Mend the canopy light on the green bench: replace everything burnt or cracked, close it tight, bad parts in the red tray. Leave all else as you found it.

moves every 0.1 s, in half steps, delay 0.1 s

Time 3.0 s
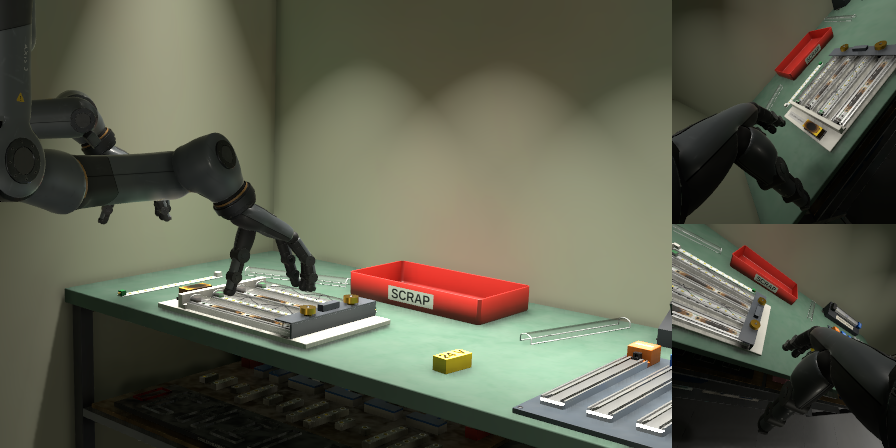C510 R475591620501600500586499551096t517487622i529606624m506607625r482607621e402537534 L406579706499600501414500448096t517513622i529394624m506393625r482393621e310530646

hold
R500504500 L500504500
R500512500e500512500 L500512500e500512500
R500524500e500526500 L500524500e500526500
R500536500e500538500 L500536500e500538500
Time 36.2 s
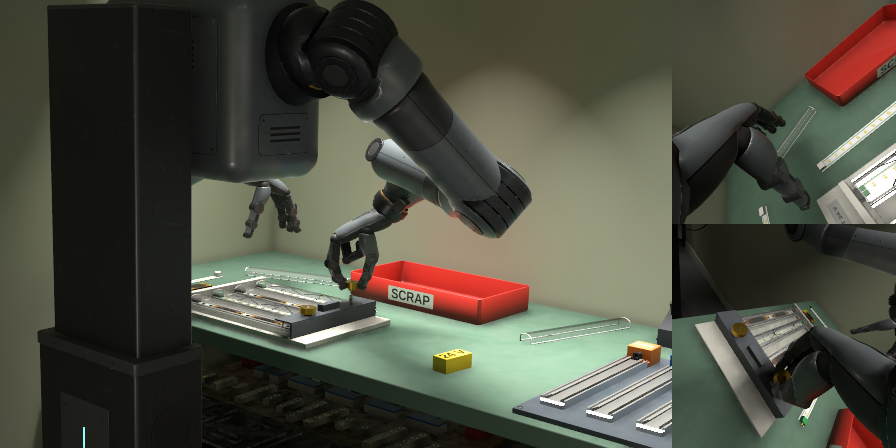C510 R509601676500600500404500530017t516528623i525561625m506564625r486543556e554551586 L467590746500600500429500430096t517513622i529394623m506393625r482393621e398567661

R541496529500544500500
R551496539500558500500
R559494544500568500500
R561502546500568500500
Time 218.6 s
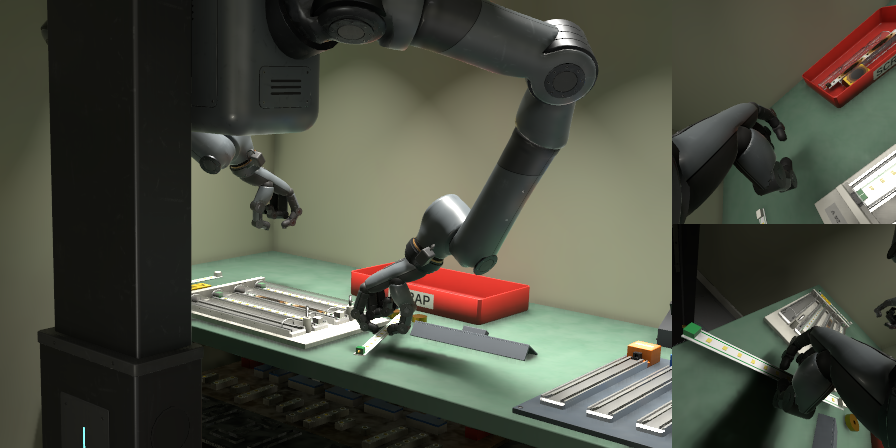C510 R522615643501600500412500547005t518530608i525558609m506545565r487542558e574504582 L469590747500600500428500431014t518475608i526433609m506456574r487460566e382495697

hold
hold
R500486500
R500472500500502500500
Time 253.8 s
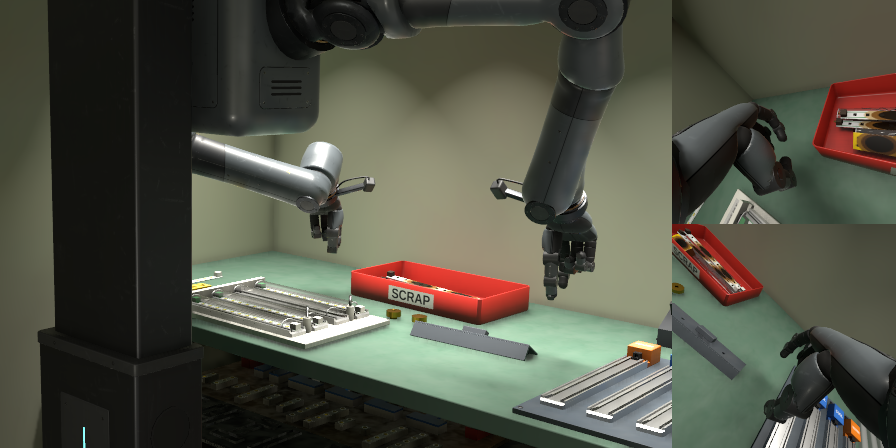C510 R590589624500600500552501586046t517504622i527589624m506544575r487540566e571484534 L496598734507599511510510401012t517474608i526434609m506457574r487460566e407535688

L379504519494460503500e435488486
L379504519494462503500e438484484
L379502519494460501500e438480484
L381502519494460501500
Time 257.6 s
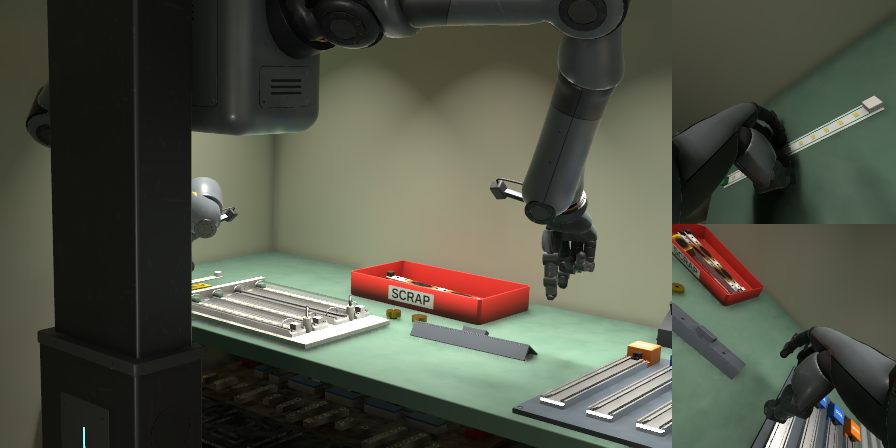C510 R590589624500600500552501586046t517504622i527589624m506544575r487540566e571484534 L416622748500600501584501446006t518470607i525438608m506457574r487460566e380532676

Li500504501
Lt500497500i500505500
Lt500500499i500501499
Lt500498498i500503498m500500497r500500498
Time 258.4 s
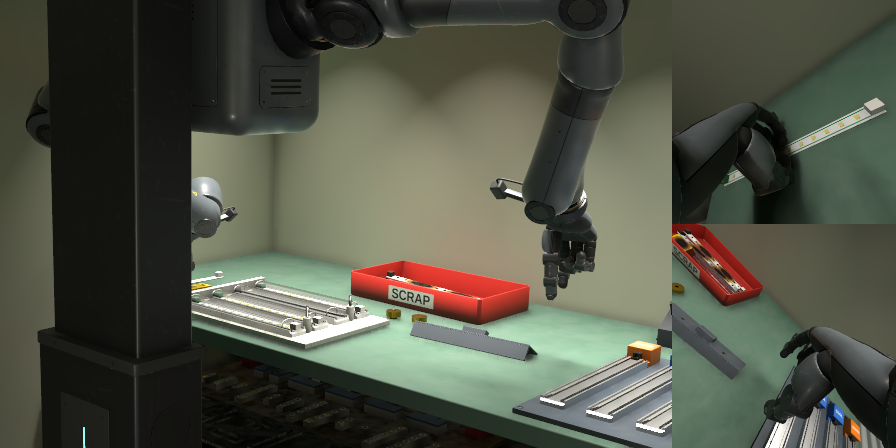C510 R590589624500600500552501586046t517504622i527589624m506544575r487540566e571484534 L416622748500600501584500446004t517470607i525441609m506457571r487460563e380532676

Lm500500497r500500497
hold
Lm500500497r500499497
hold
hold
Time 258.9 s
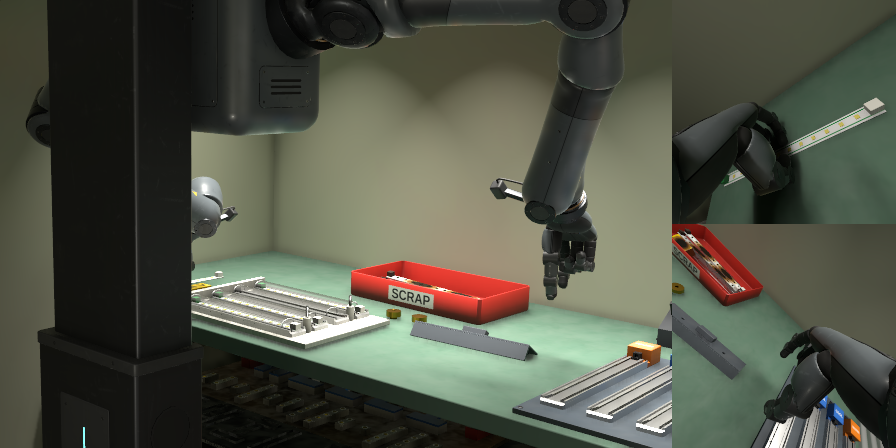C510 R590589624500600500552500586046t517504622i527589624m506544575r487540566e571484534 L416622748500600501584501446004t517470607i525441609m506456567r487459559e380532676

Lm500499498r500499499
hold
L500504498
L500500498
L500494498
L498486500
L498478500
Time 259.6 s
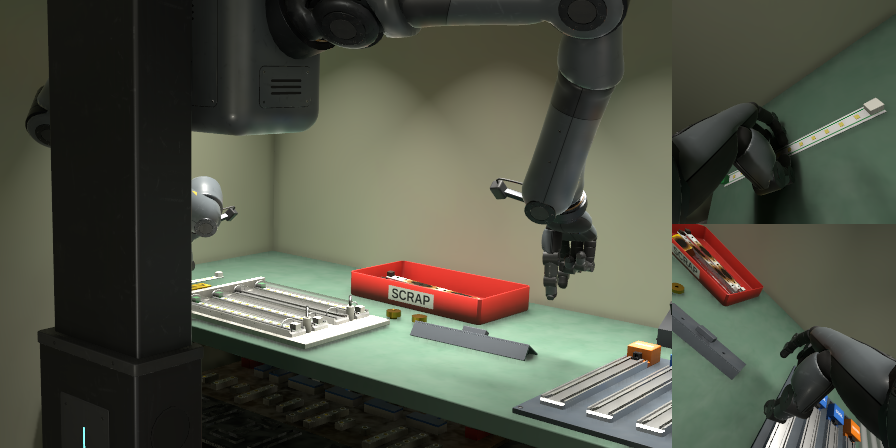C510 R590589624500600500552501586046t517504622i527589624m506544575r487540566e571484534 L416621748500600501584500446005t517470608i525441609m506455565r487458558e379532676

L500472500
L500470500
L500474500
L500484500
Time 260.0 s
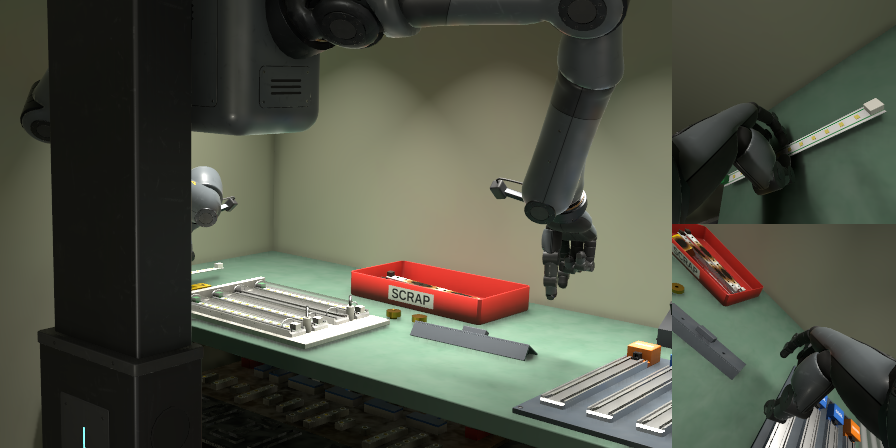C510 R590589624500600500552501586046t517504622i527589624m506544575r487540566e571484534 L416616748500600501584500446005t517470608i525441609m506455565r487458558e377530676

L500492500
hold
hold
hold
L500488500
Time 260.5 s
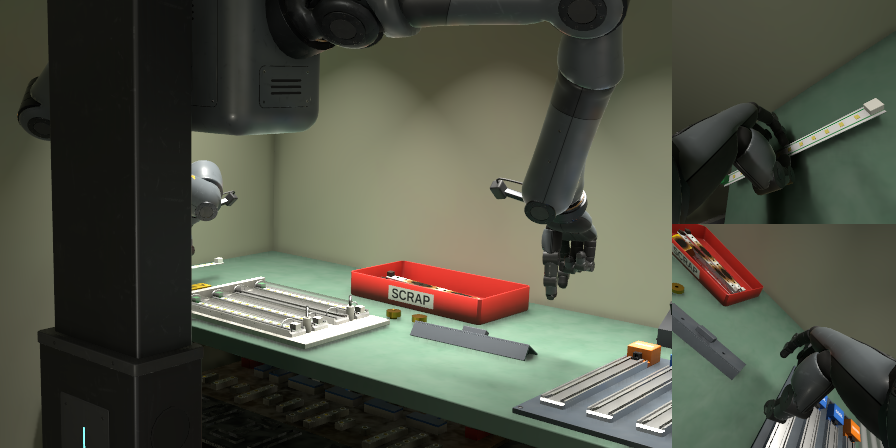C510 R590589624500600500552501586046t517504622i527589624m506544575r487540566e571484534 L416614748500600501584500446005t517470608i525441609m506455565r487458558e376529676

L502474498
L511456489500504500500e483478504
L527446475498510500500i500505497e479472503
L550458456496520499500e486482500
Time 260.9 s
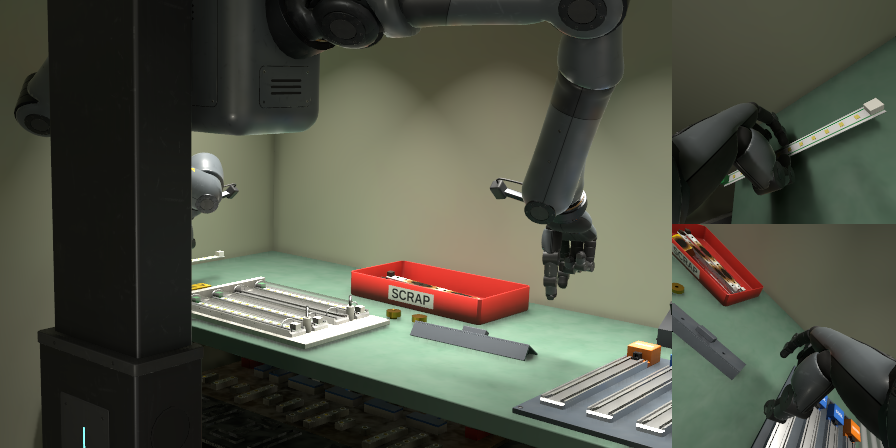C510 R590589624500600500552501586046t517504622i527589624m506544575r487540566e571484534 L417608747500600501584500445005t517470608i525441609m506455565r487458558e374526677

L573478437494530499500e496498499
L586494424492534499500e504510499
L591498423492536497500e512516500
L593500421492536497500e518520500
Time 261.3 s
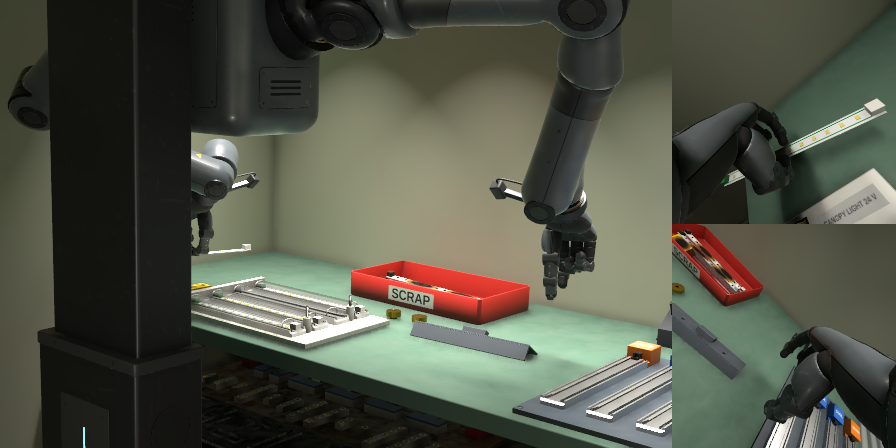C510 R590589624500600500552501586046t517504622i527589624m506544575r487540566e571484534 L431603734501600497572498430005t517470608i525442609m506455565r487458558e373525677

L593500419492536497500e526524501
L593500421492536497500e530526504
L593500421492536497500e536528505
L593500419492538497500e540532505
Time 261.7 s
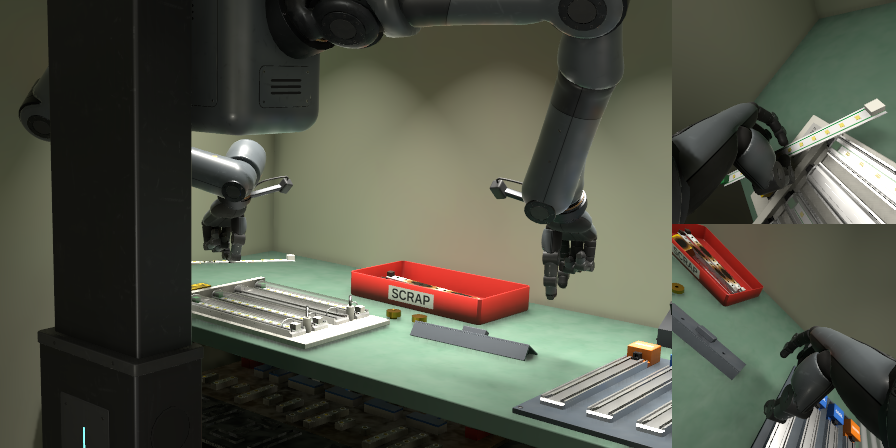C510 R590589624500600500552501586046t517504622i527589624m506544575r487540566e571484534 L451603717501600492550493414005t517470608i525442609m506455565r487458558e378530677

L593498419492538497500e546532504
L591500421492536497500e550532504
L591500421492536497500e558532503
L591500421492536497500e562530502
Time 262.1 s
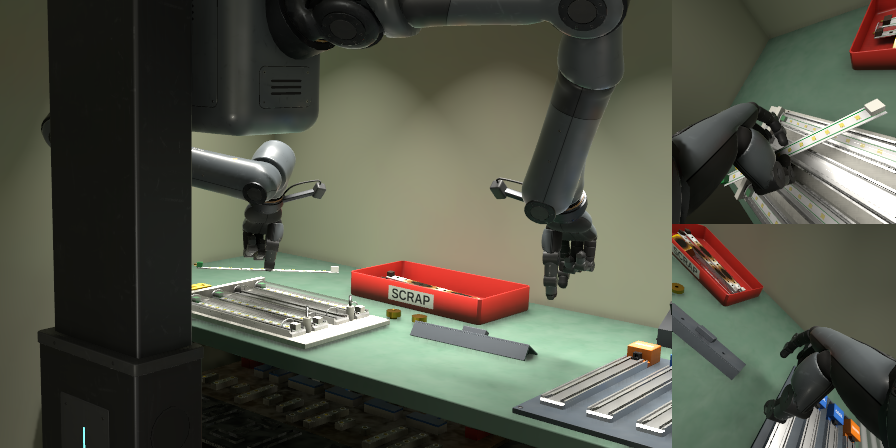C510 R590589624500600500552501586046t517504622i527589624m506544575r487540566e571484534 L471603700499599487525487404005t517470608i525442609m506455565r487458558e388537678

L593498421492536497500e566528502
L593498421492536497500e570526501
L591500421492536497500e573524497
L593500419492538497500e577520496
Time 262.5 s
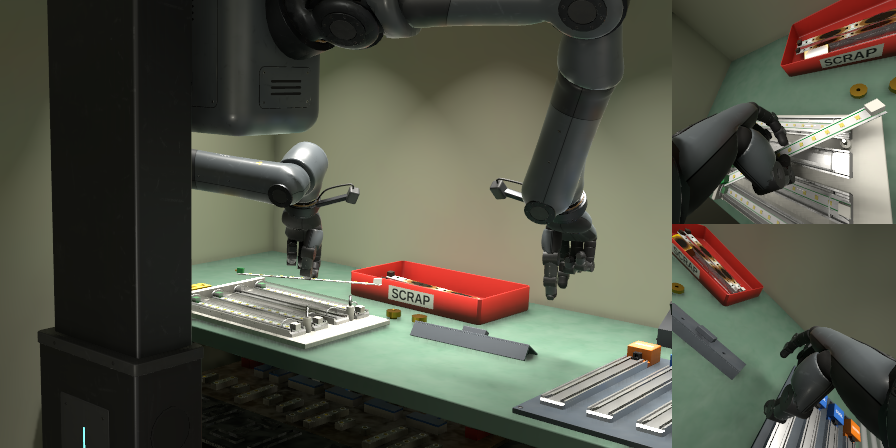C510 R590589624500600500552501586046t517504622i527589624m506544575r487540566e571484534 L491603683496598482498482402005t517470608i525442609m506455565r487458558e402543679

L591500421492536497500e579514494
L593498419492536497500e582512490
L593498419492536497500e584508487
L591500421492536497500e585504485
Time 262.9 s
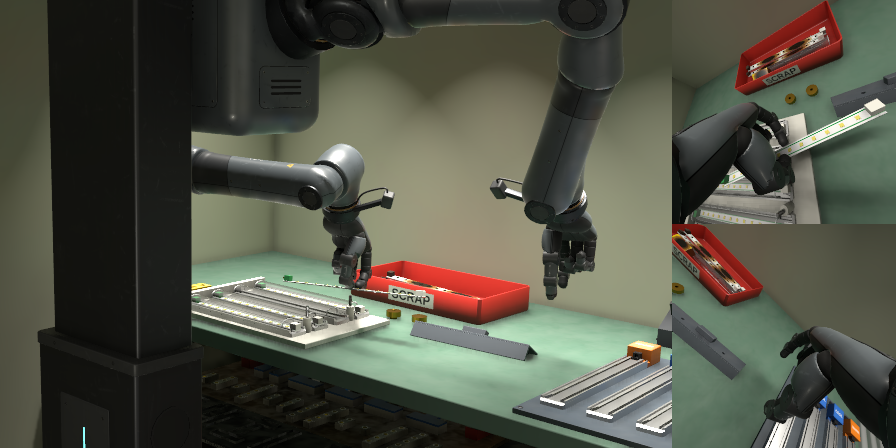C510 R590589624500600500552501586046t517504622i527589624m506544575r487540566e571484534 L511603665491597479471477407005t517470608i525442609m506455565r487458558e420547677

L584504426494534497500e579500482
L561526447496524498500e555500479
L536546468496514498500e533502480
L514548488496506498500
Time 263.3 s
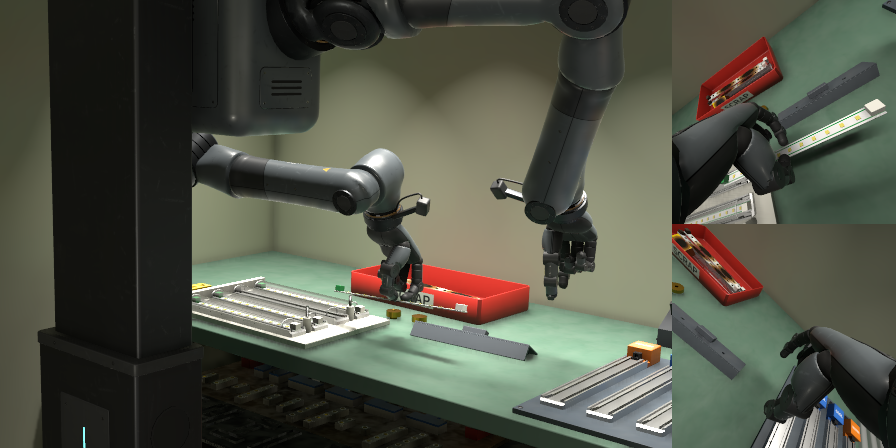C510 R590589624500600500552501586046t517504622i527589624m506544575r487540566e571484534 L528605650487597478450474417005t517470608i525442609m506455565r487458558e437547673

L502536496
L498518502
hold
hold
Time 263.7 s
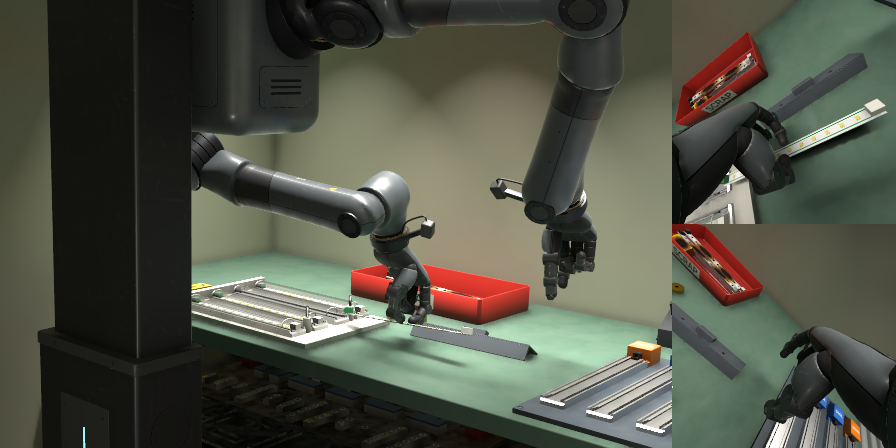C510 R590589624500600500552501586046t517504622i527589624m506544575r487540566e571484534 L530613648487596477447473419005t517470608i525442609m506455565r487458558e438548671

hold
hold
L504508502496500514500
L506514503493498525500
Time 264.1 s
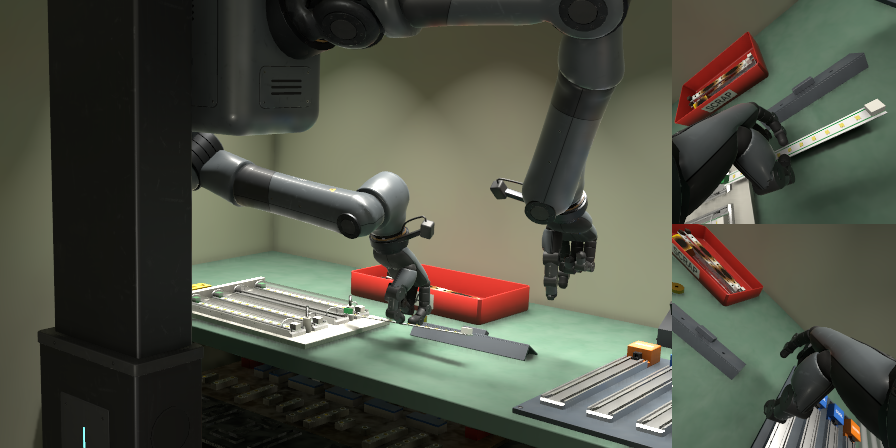C510 R590589624500600500552501586046t517504622i527589624m506544575r487540566e571484534 L530613649487596477448473419005t517470608i525442609m506455565r487458558e438548671

L502514502494498517500
L495514505497500508500
L493512507
L494510503
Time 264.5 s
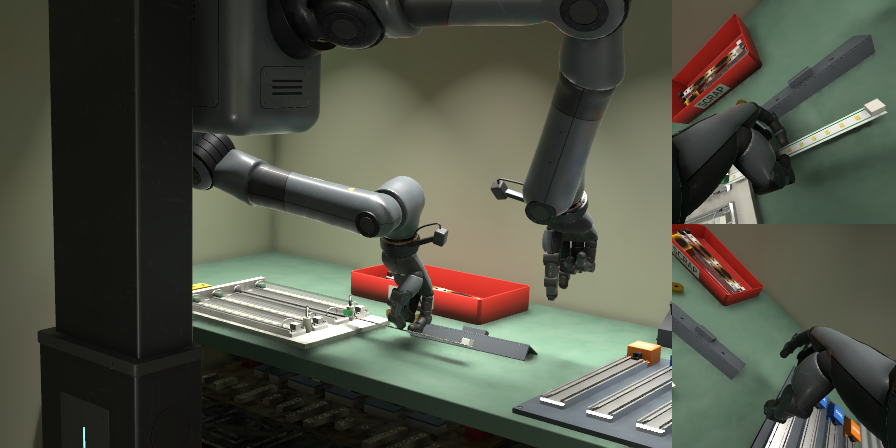C510 R590589624500600500552501586046t517504622i527589624m506544575r487540566e571484534 L530616649475593473452464420005t517470608i525442609m506455565r487458558e443548669

L496508501
L500504502
L504502502
L505500505502500498500
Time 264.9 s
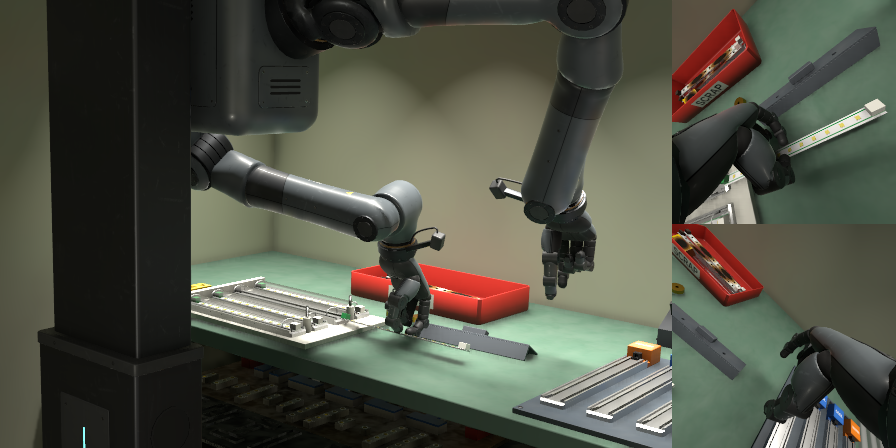C510 R590589624500600500552501586046t517504622i527589624m506544575r487540566e571484534 L529617650475593472452464420005t517470608i525442609m506455565r487458558e443548669

L503500504511498489500
L500502502523498481500
L496502498527498475500
L497502496525498475500e484506502
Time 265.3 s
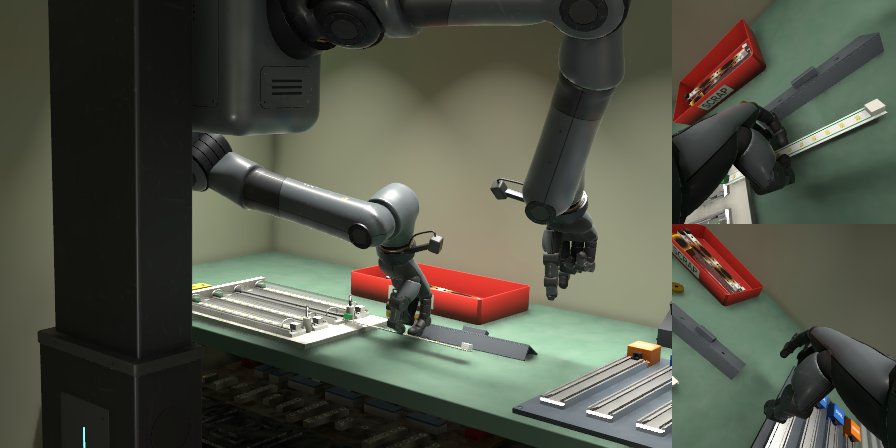C510 R590589624500600500552501586046t517504622i527589624m506544575r487540566e571484534 L531618651482596481451474417005t517470608i525442609m506455565r487458558e441548669

L494502497516500484500
L494502503
L489502507
L484500512
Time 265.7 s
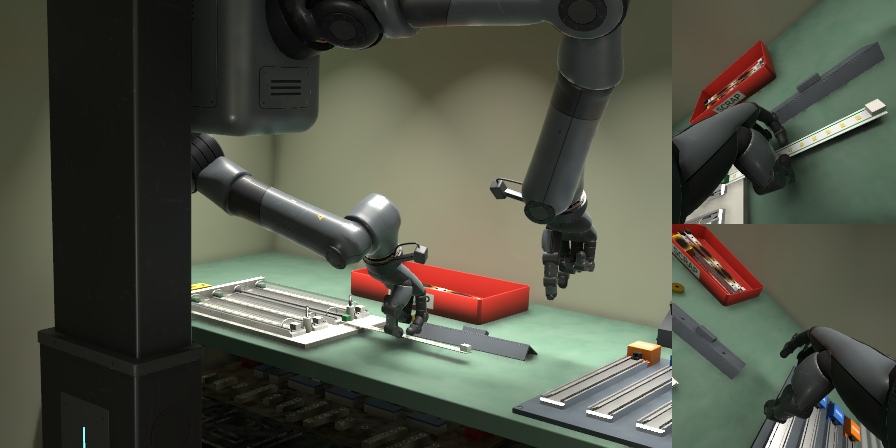C510 R590589624500600500552500586046t517504622i527589624m506544575r487540566e571484534 L530618651494600493449491415005t518470608i525442609m506455565r487458558e438549669

L480500516502500502500
L477500519
L475500519501500504500t500497499i500501500
L473502525t499500501i500499502m500501510r500502509
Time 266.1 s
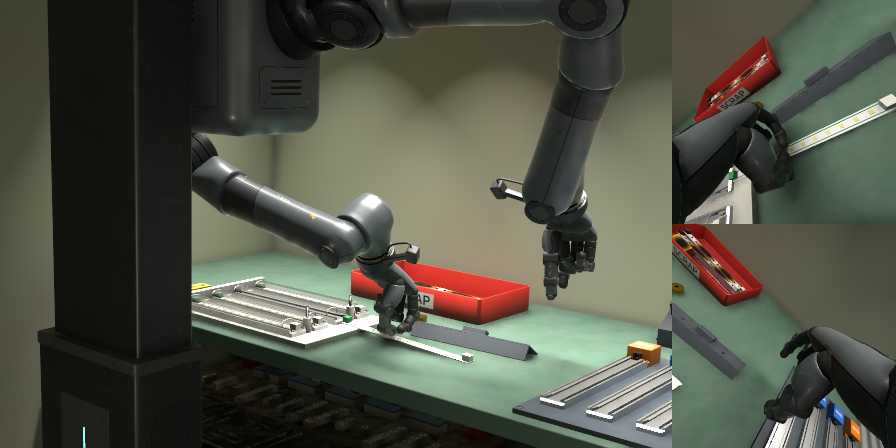C510 R590589624500600500552501586046t517504622i527589624m506544575r487540566e571484534 L526618654493600494449491415000t518466606i525446607m506455565r487458558e435549671

L470502528502500502500t499497501i500502502
L466500530t499496501i500503502
L468500526t500495501i500504501e473490519
L480500518t500496500e486492514
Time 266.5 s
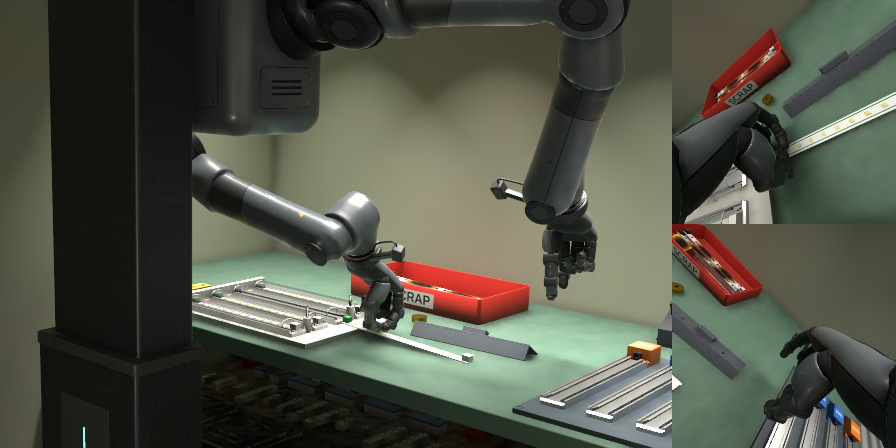C510 R590589624500600500552501586046t517504622i527589624m506544575r487540566e571484534 L520618660491599495449491415000t517464607i524447609m506457574r487460566e429548675

Lt500496500
L498500500502500502500t500499499i500503498r500500499
Lt501498499m500500498r500500498
L500500500500500500500m500500497r500500497
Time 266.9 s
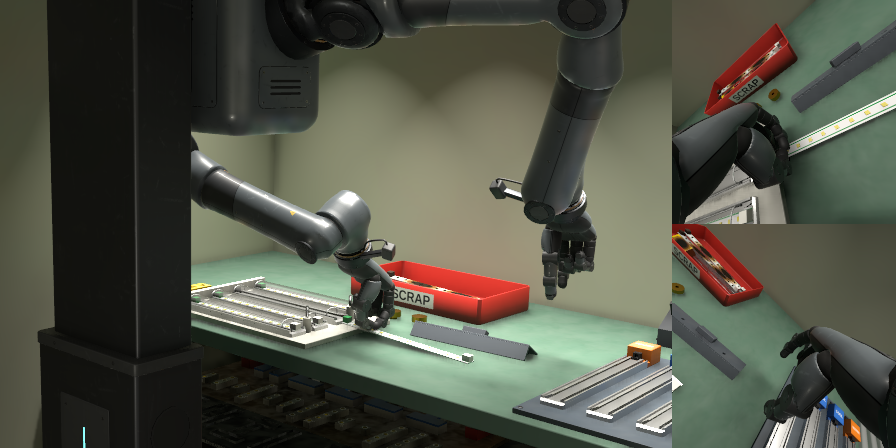C510 R590589624500600500552501586046t517504622i527589624m506544575r487540566e571484534 L517618662491599495449491414000t517460608i524449610m506457575r487460567e427547676

L500500500m500500497r500500497
Lt500498499m500500497r500500497
Lt500499499i500501499
L500500500t500504500i501495500m500500501r500500501
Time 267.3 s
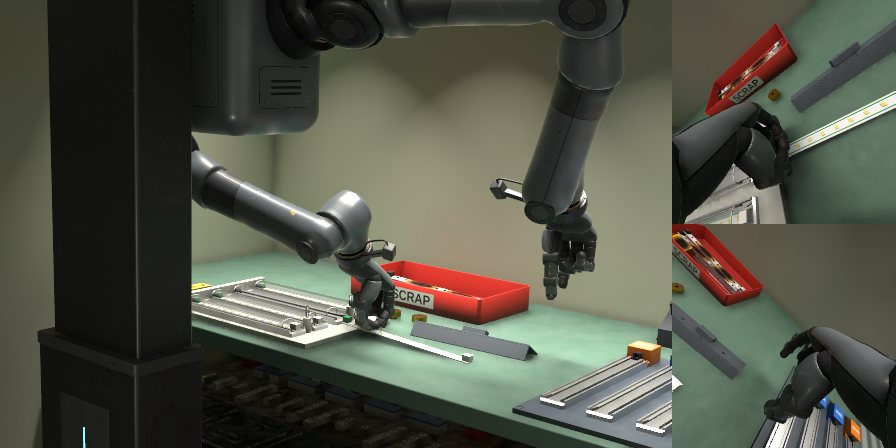C510 R590589624500600500552501586046t517504622i527589624m506544575r487540566e571484534 L517618662491599495449491414000t517461608i524450609m506456571r487460563e427547676

Lt500511500i501486500m500500503r500500503
Lt500514500i501483500m500500504r500500504
Lt500512500
hold
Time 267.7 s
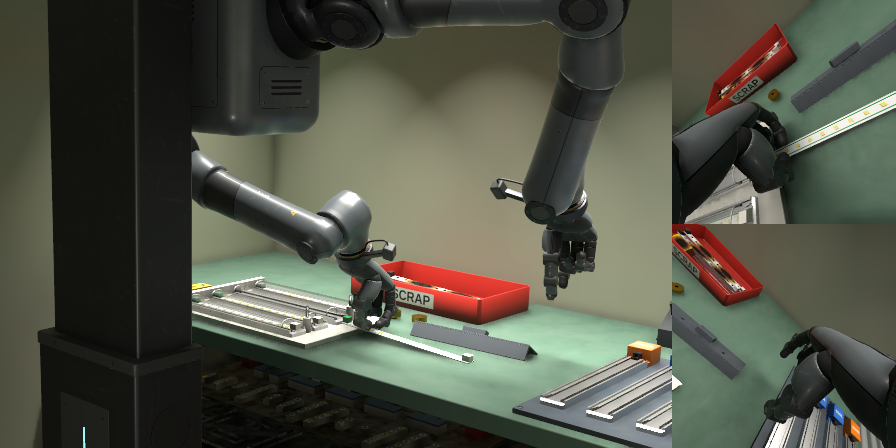C510 R590589624500600500552501586046t517504622i527589624m506544575r487540566e571484534 L517618662491599495449491414006t517470607i525438609m506457573r487460565e427547676

hold
hold
L500496500
L500488500
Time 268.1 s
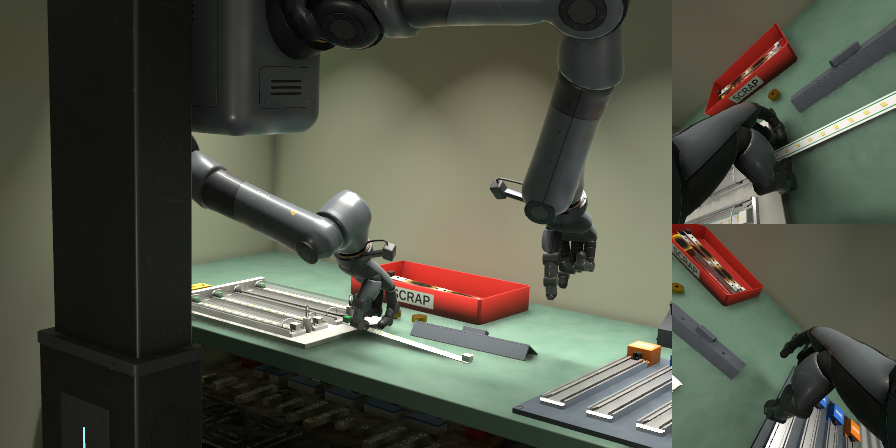C510 R590589624500600500552501586046t517504622i527589624m506544575r487540566e571484534 L517618662491599495449491414016t517476607i526432609m506456574r487460566e427547676

L500478500
L500468500
L500462502
L500460502
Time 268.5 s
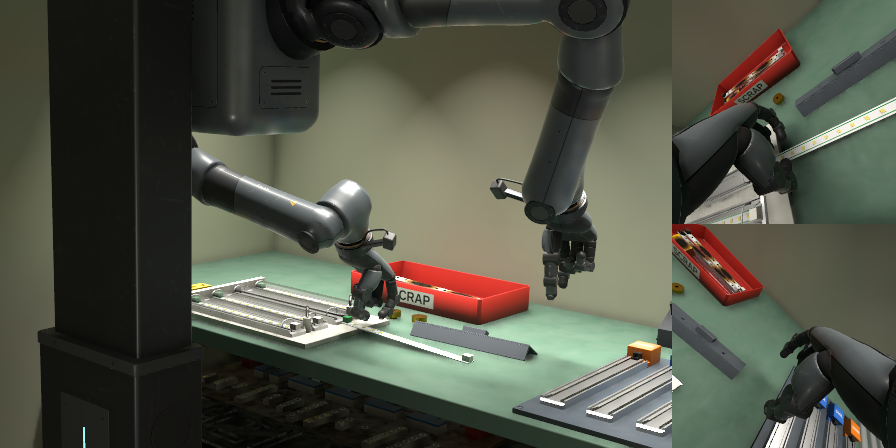C510 R590589624500600500552501586046t517504622i527589624m506544575r487540566e571484534 L517613662491599495449491414016t517476607i526432609m506456574r487460566e426547677

L505466495502500500500
L521478475506500499500e527502493
L538490458509502495500e545508480
L545498451511502495500e552510470
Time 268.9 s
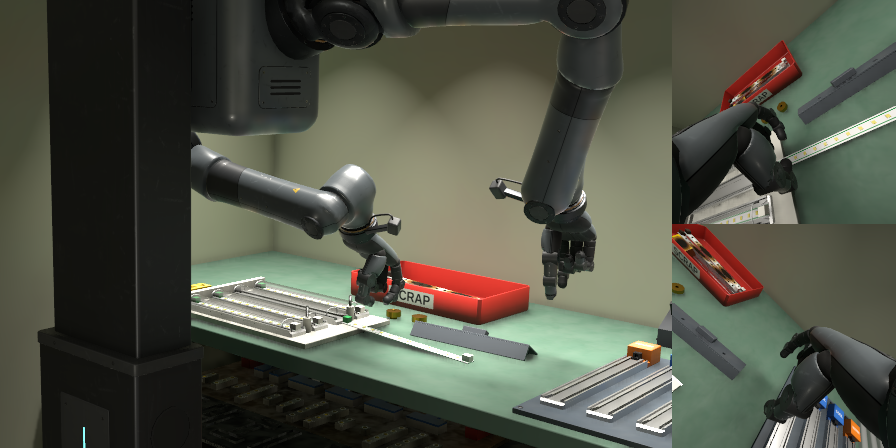C510 R590589624500600500552501586046t517504622i527589624m506544575r487540566e571484534 L520607659492600498449494414016t517476607i526432609m506456574r487460566e428546677

L540502453511500495500
L529502465
L516500482504500497500
L505500493
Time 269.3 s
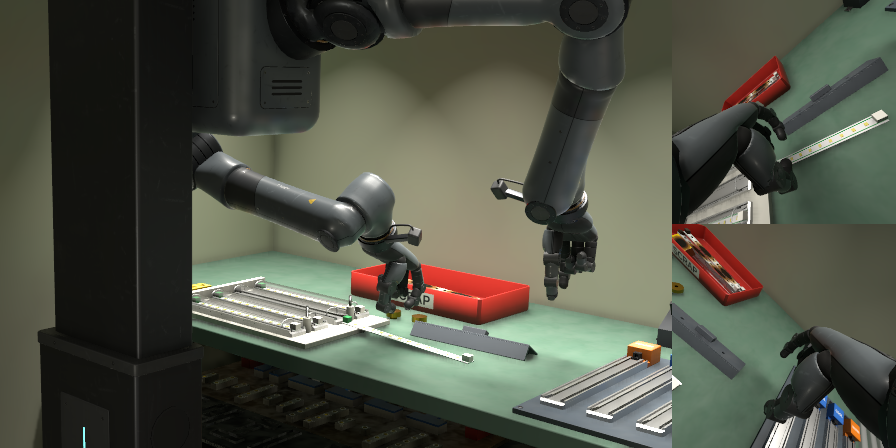C510 R590589624500600500552501586046t517504622i527589624m506544575r487540566e571484534 L528607650495600504448501414016t517476607i526432609m506456574r487460566e438548671

hold
hold
hold
hold
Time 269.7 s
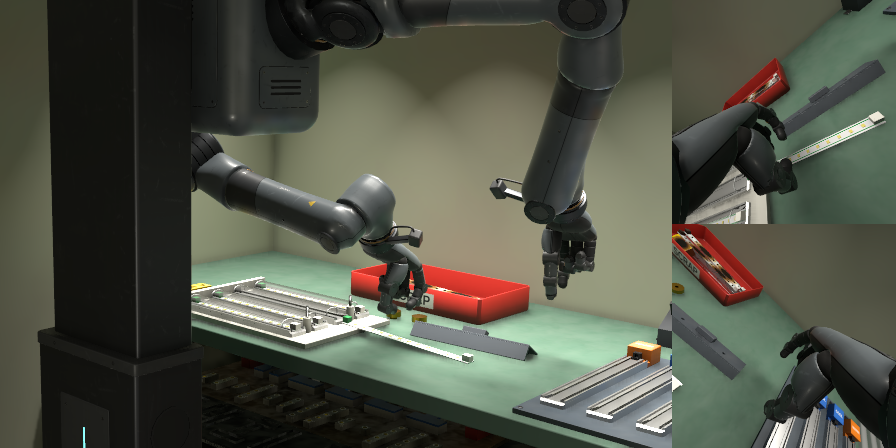C510 R590589624500600500552501586046t517504622i527589624m506544575r487540566e571484534 L528607650496600505448502414016t517476607i526432609m506456574r487460566e439549670

L502510498i500499500
L506524497
L509538495498502500500
L513548494
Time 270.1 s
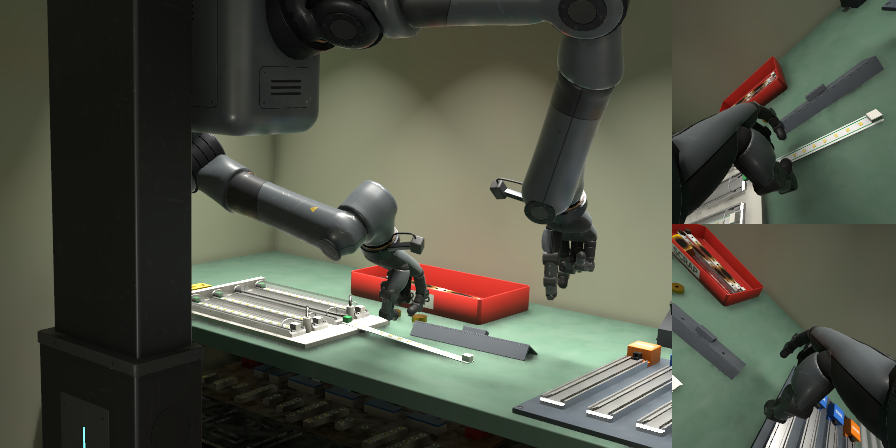C510 R590589624500600500552501586046t517504622i527589624m506544575r487540566e571484534 L529611650496600505448502414016t517476607i526431609m506456574r487460566e439549669

L509546495e514502488
L505534495
L500526498
L498520500
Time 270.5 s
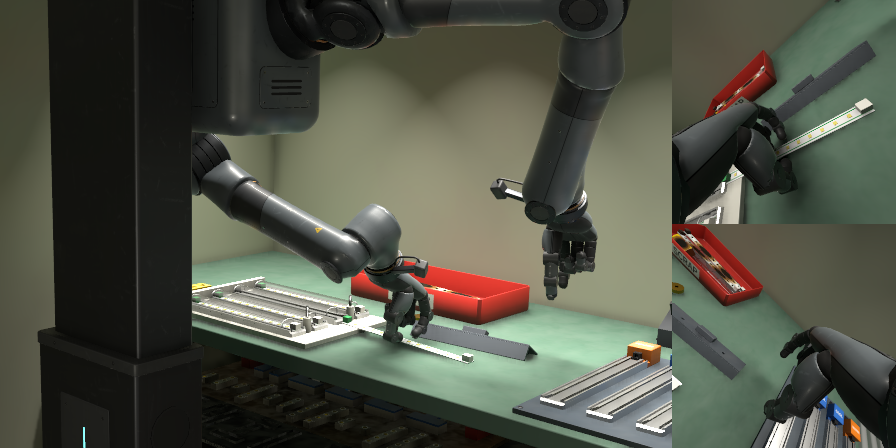C510 R590589624500600500552501586046t517504622i527589624m506544575r487540566e571484534 L531620649496600504448501415016t517476607i526431609m506456574r487460566e442550666

hold
L500504500
hold
L500500500
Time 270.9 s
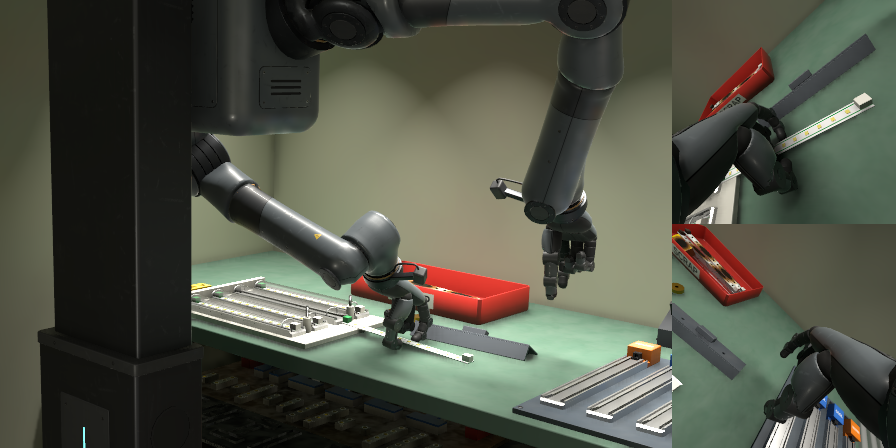C510 R590589624500600500552501586046t517504622i527589624m506544575r487540566e571484534 L531622649496600504448501415016t517476607i526431609m506456574r487460566e442550666

Lt500497500i500503500
Lt500495500i499505500
hold
Li499505500
Li499505500
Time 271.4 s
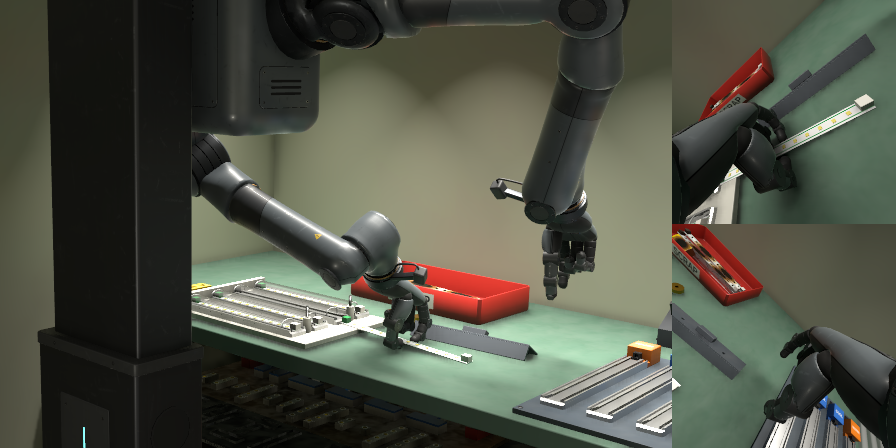C510 R590589624500600500552501586046t517504622i527589624m506544575r487540566e571484534 L531622649496600504448501415010t517472608i526435609m506456574r487460566e442550665

Lt500499500i500505500
Lt500498500i500505500
Lt500499500i500501500
Lt500499499i500502499
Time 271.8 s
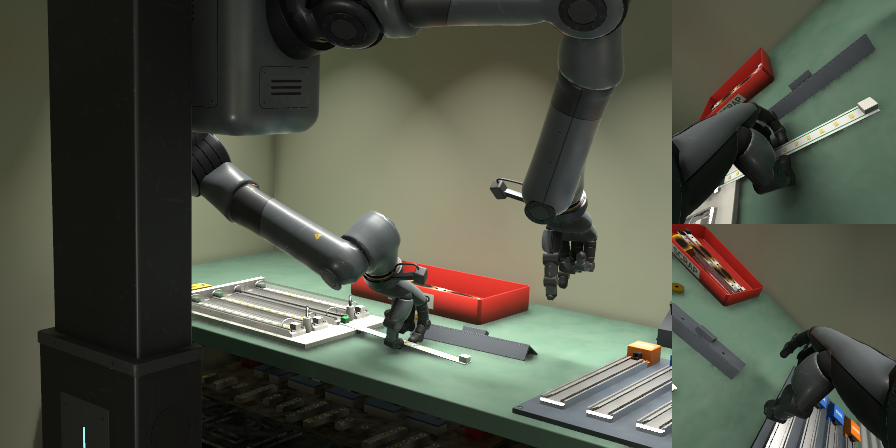C510 R590589624500600500552501586046t517504622i527589624m506544575r487540566e571484534 L531622649496600504448501415006t517471608i525440609m506456574r487460566e442550666

Lt501498499i500503498m500500497r500500497
hold
Lt501496499i500504498m500500497r500500497
Lt500496499m500500497r500500497
Lm500500497r500500497
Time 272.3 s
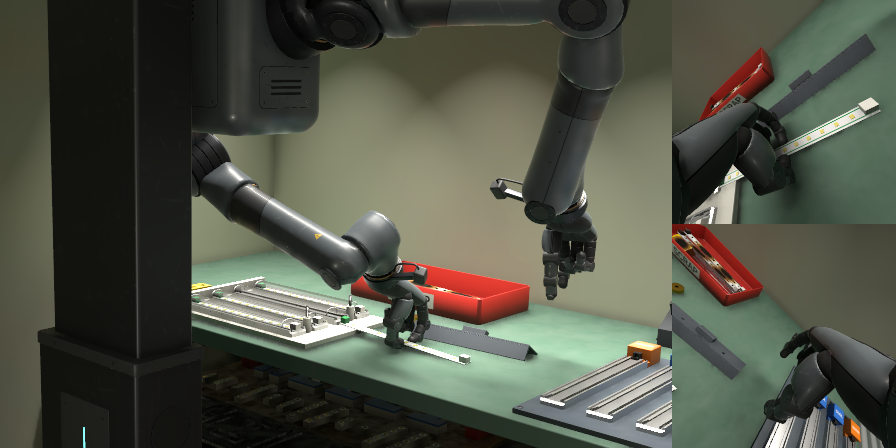C510 R590589624500600500552501586046t517504622i527589624m506544575r487540566e571484534 L531622649496600504448501415005t518470607i525441609m506456571r487460563e442550666

Li500504499m500500497r500500497
Lm500500497r500499497
hold
Lm500500498
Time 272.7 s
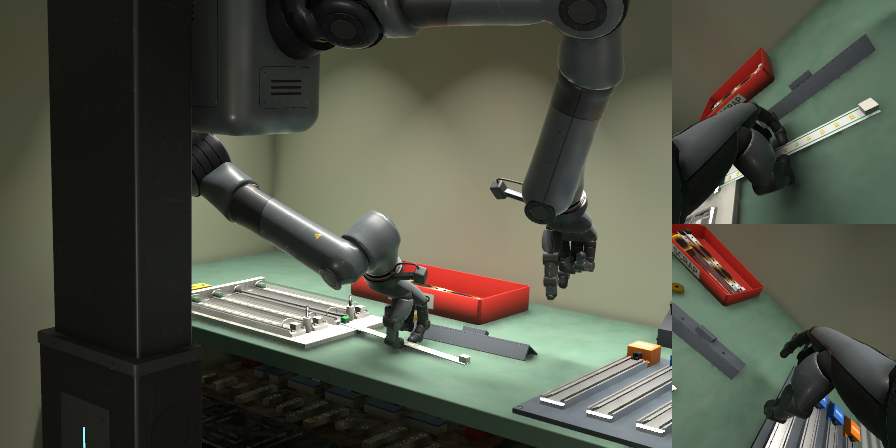C510 R590589624500600500552501586046t517504622i527589624m506544575r487540566e571484534 L531622649496600504448501415005t517470607i525441609m506456567r487459559e442550666

Lm500499498r500499499
hold
L500500498
L505496495
L509492491
L511486491t501496499i500504498
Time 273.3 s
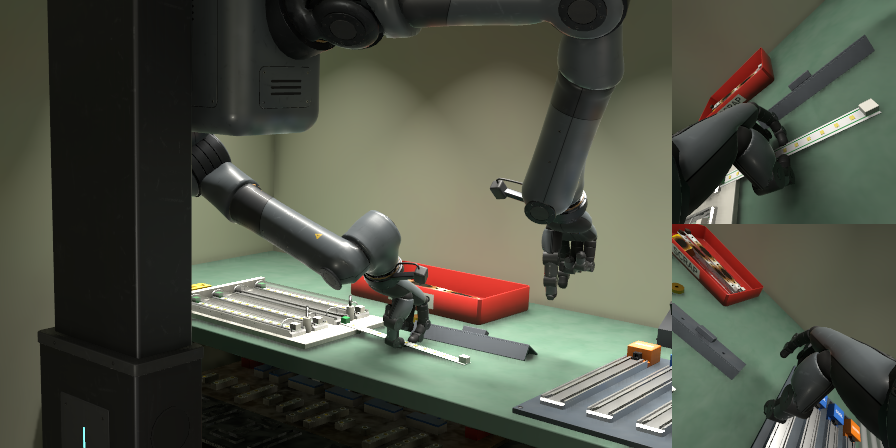C510 R590589624500600500552501586046t517504622i527589624m506544575r487540566e571484534 L531621648496600504448501415005t517470607i525442609m506455565r487458558e442550665

L509482493
L504478497
L502478498
L500484500
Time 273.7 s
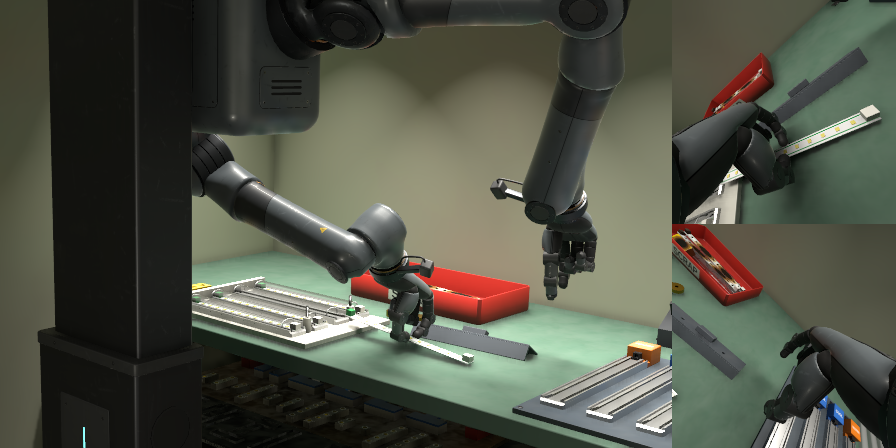C510 R590589624500600500552501586046t517504622i527589624m506544575r487540566e571484534 L533618647496600504448501415004t517469608i525443609m506455565r487458558e443550665

hold
hold
hold
hold
L498498502496500501500
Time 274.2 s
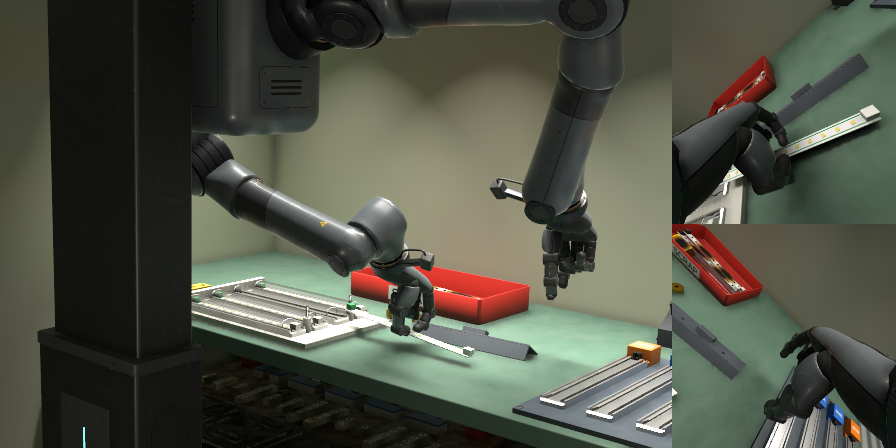C510 R590589624500600500552501586046t517504622i527589624m506544575r487540566e571484534 L533616647496600504448501415004t517469608i525443609m506455565r487458558e443550665

L496496503492500503500
L493494507483500506500
L491492509477500509500
L489490509473500509500e485494522
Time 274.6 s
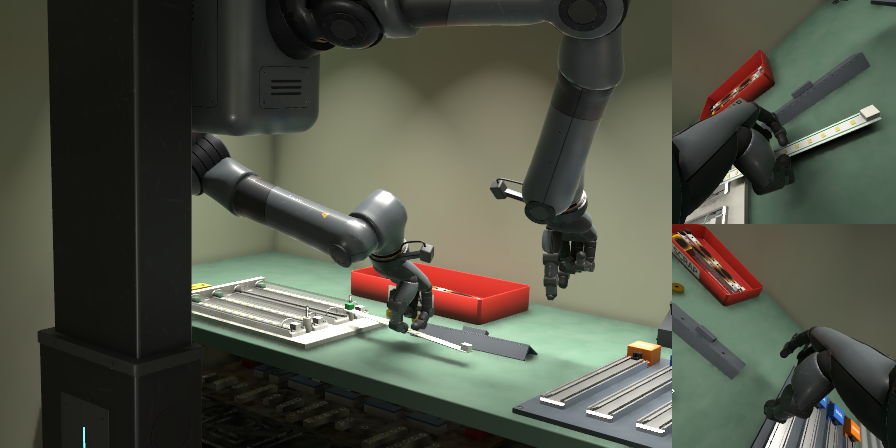C510 R590589624500600500552501586046t517504622i527589624m506544575r487540566e571484534 L532615647492600495448492415004t517469608i525443609m506455565r487458558e442550667

L489490509473500509500
L493492507479500507500
L496496503487500504500
L498498502
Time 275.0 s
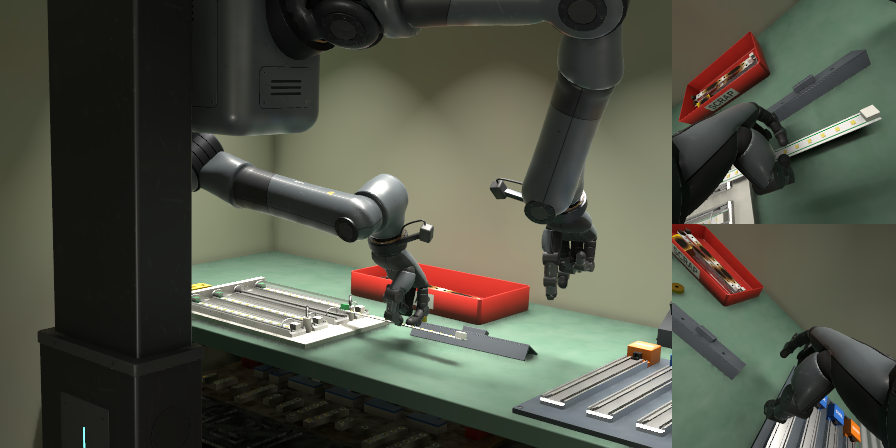C510 R590589624500600500552501586046t517504622i527589624m506544575r487540566e571484534 L530613648487597478449475418004t517469608i525443609m506455565r487458558e438549670

L498500500498500502500
hold
hold
hold
L502508502501498508500
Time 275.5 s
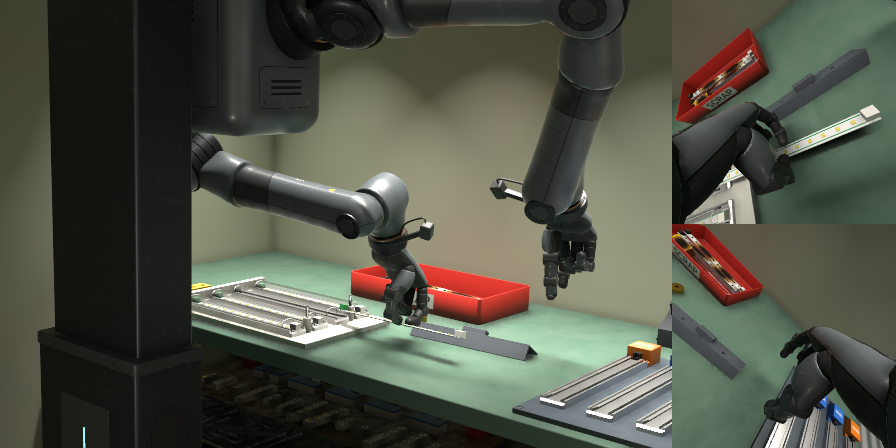C510 R590589624500600500552501586046t517504622i527589624m506544575r487540566e571484534 L529613648486596476449473419004t517469608i525443609m506455565r487458558e438549671

L503516504500496514500
L501516506500496512500
L495512507
L493512505
